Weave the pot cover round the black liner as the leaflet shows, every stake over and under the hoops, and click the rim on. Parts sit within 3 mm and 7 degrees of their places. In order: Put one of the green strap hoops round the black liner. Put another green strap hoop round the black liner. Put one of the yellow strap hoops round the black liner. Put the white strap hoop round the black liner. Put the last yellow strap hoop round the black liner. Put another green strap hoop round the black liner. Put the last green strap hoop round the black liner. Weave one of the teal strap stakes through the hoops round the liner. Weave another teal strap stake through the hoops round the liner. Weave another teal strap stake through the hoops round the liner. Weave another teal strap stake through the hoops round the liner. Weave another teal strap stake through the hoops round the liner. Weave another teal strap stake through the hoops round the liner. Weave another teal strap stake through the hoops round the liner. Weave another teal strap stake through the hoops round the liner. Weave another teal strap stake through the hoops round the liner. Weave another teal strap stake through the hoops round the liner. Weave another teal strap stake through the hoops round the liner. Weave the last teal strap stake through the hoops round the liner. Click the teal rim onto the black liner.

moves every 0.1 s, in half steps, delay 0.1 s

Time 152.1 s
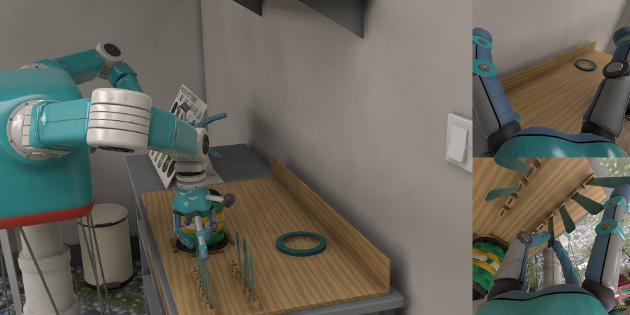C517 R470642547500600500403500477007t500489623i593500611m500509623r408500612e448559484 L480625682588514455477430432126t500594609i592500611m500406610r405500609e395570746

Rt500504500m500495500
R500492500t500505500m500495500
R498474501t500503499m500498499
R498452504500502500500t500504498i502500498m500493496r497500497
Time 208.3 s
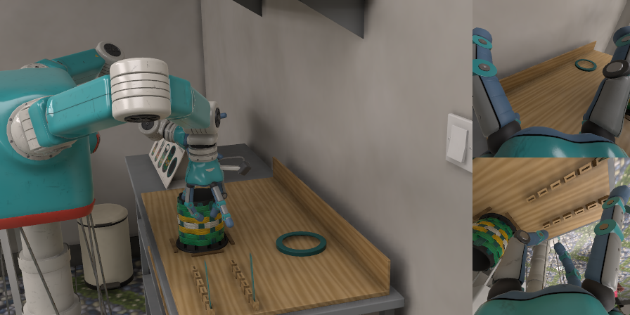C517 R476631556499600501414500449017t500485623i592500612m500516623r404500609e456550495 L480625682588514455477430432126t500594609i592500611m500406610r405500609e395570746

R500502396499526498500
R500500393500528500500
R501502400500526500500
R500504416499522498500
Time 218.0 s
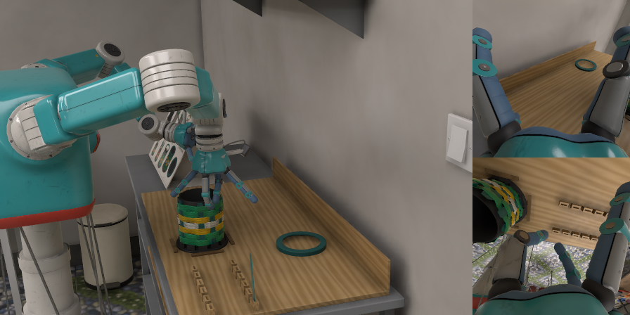C517 R482631569500600500456500410017t500485623i597500608m500516623r404500609e464549505 L480625682588514455477430432126t500594609i592500611m500406610r405500609e395570746

R538500403500558500500
R538500403500558500500
R538502403500558500500
R538502403500558500500
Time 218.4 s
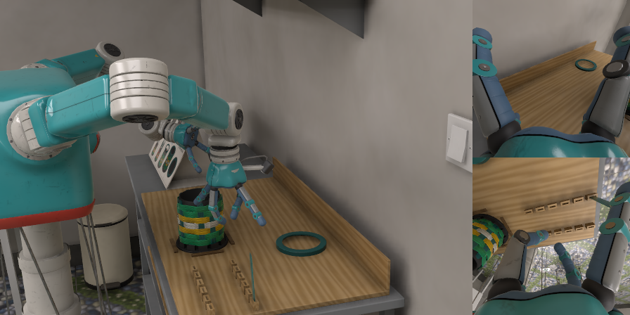C517 R489631550500600500425500434017t500485623i597500608m500516623r404500609e456550494 L480625682588514455477430432126t500594609i592500611m500406610r405500609e395570746

R537502406500556500500
R533504413500550500500
R527508428499542498500
R517520455499526498500
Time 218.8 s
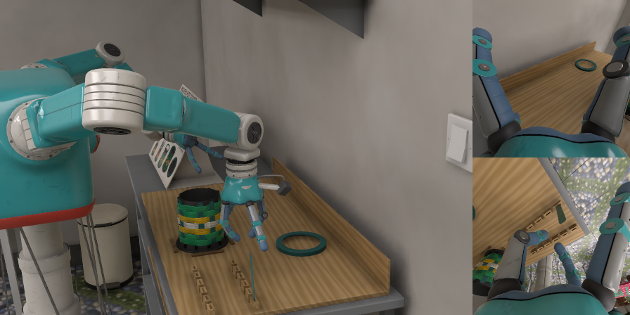C517 R496633530500600501405500469017t500485623i597500608m500516623r404500609e447552486 L480625682588514455477430432126t500594609i592500611m500406610r405500609e395570746

R509530478500512500500
R502536493
R500534500e514504509
R498520501e512500509
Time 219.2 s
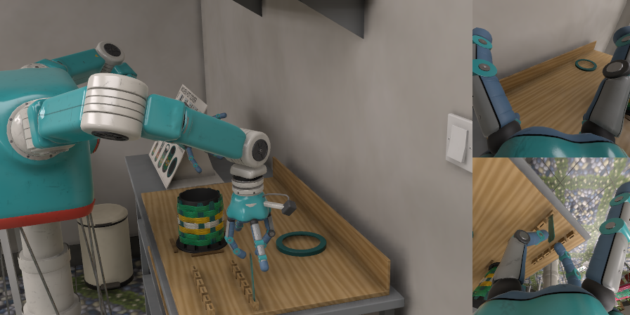C517 R498640526499600500403500478017t500485623i597500608m500516623r404500609e447554485 L480625682588514455477430432126t500594609i592500611m500406610r405500609e395570746

hold
hold
hold
Rt500505500m500496500
hold
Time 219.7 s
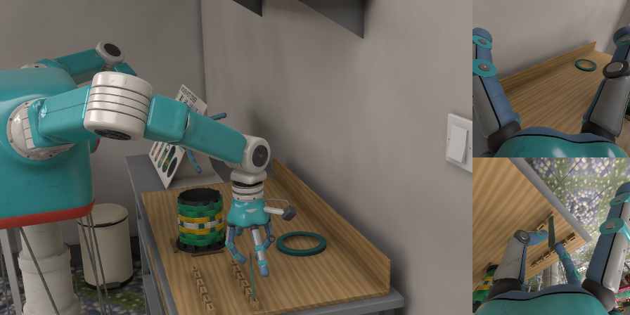C517 R498642526500600500403500477017t500485623i597500608m500516623r404500609e448554486 L480625682588514455477430432126t500594609i592500611m500406610r405500609e395570746

Rt500505500m500496500
Rt500505500m500495500
Rt500505500m500495500
R499498498t500505500m500495500
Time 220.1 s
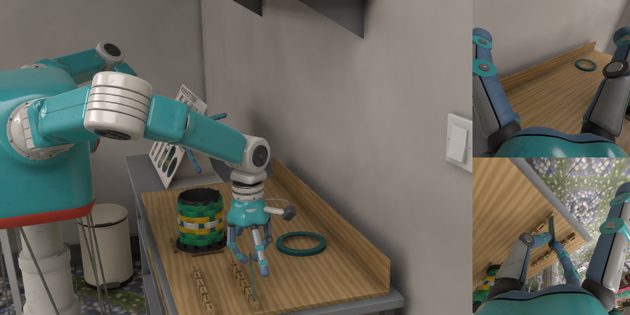C517 R498642526500600500403500477006t500491623i597500608m500511623r404500609e448554486 L480625682588514455477430432126t500594609i592500611m500406610r405500609e395570746

Rt500505500m500495500
Rm500495500
R497486500t500501499m500498499
R497466500t500504497i498500501m500493496r501500501
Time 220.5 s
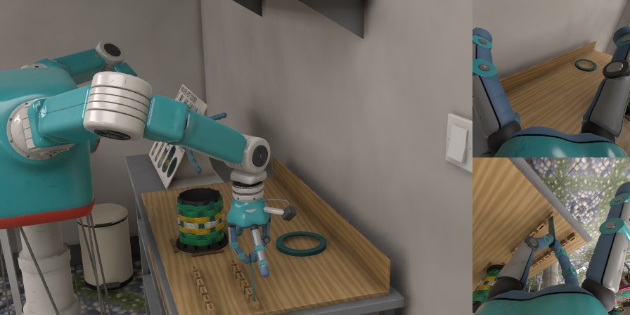C517 R498642526500600500403500477000t500495624i597500608m500508624r404500609e448554486 L480625682588514455477430432126t500594609i592500611m500406610r405500609e395570746

R494448509500496500500t500506496i495500504m500491494r504500503
R485438523500490500500t500507496i495500504m500491495r506500505
R473440545500484500500i495500504r506500505
R464450566500476500500i495500504r505500504
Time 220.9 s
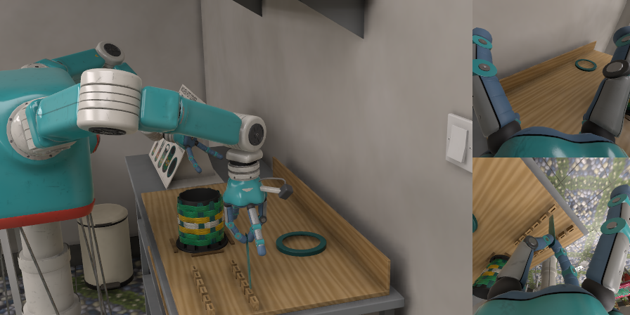C517 R496630530500600500404500473000t500496623i592500612m500506623r408500612e445552484 L480625682588514455477430432126t500594609i592500611m500406610r405500609e395570746

R458458578500470500500i495500504r505500504
R456460582500468500500i494500504r503500502
R455458580500468500500e525474534
R455458580500468500500i495500503e528472539
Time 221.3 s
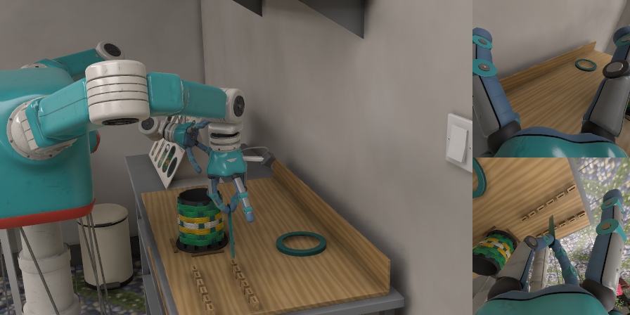C517 R488621547500600500412500452000t500496623i586500616m500506623r413500616e448549488 L480625682588514455477430432126t500594609i592500611m500406610r405500609e395570746

R455458580500470500500i495500503
R455460580500470500500
R456460582500468500500i496500502
R456458582500468500500
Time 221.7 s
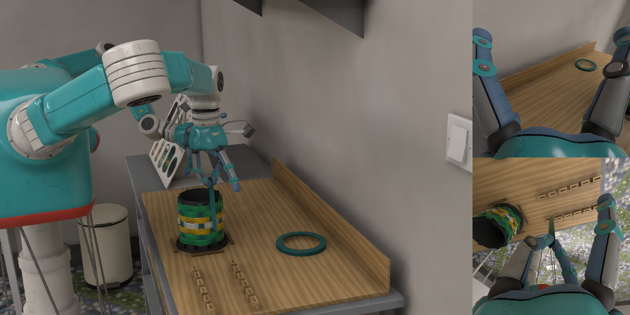C517 R479613565501600500426500432000t500496623i582500619m500506623r416500618e455543497 L480625682588514455477430432126t500594609i592500611m500406610r405500609e395570746

R453462582501470502500e529468566
R453468582501470502500
R455478580500470500500
R458488578500472500500
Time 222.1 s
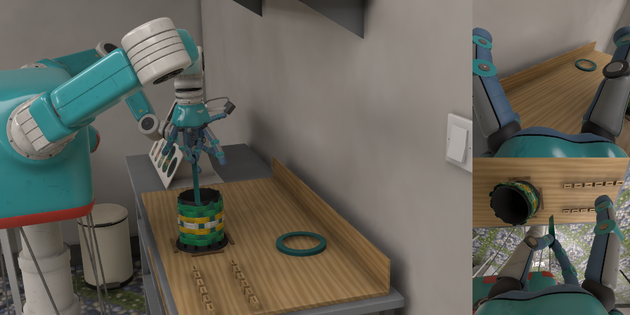C517 R468605586500600500447500415000t500496623i579500620m500506623r416500618e464536515 L480625682588514455477430432126t500594609i592500611m500406610r405500609e395570746

R468500561500478500500
R482512533500488500500
R491514512
hold
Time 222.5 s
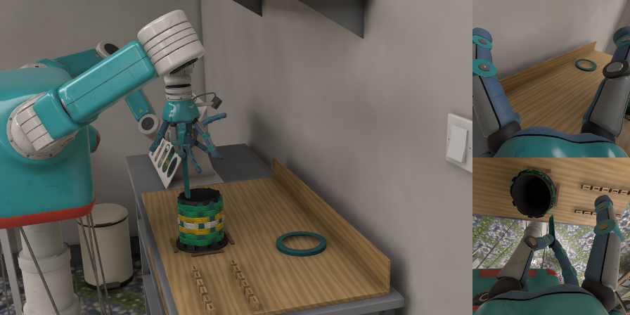C517 R464607595500600500456500410000t500496623i579500620m500506623r416500618e467535525 L480625682588514455477430432126t500594609i592500611m500406610r405500609e395570746

hold
hold
R503508508498500504500
R508516514496502505500
